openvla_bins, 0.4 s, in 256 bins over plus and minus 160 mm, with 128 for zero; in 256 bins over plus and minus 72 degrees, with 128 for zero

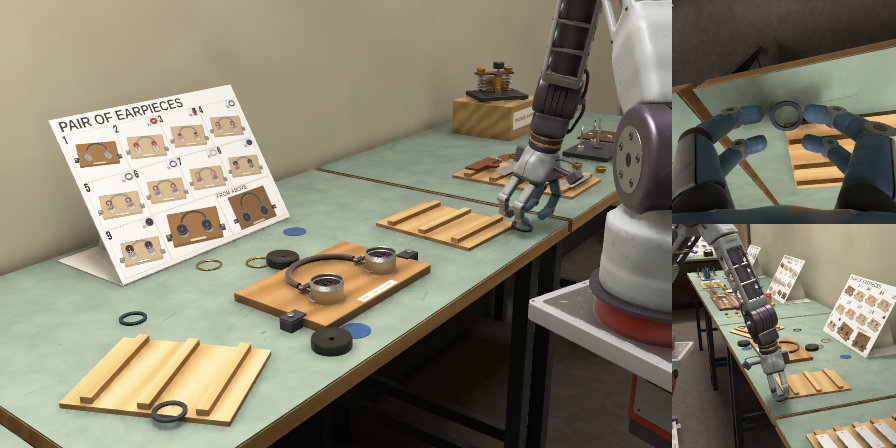R 368 -11 1467, -12 88 46, -75 22 -62, 38, tips 19 -27 131, 18 27 130, -18 27 130, -18 -27 131. Camera 1336, -2 -94 -34

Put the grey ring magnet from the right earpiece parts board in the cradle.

127 130 129 130 122 126 77 128 128 128 128 128 128 128 128 128 128 128 128
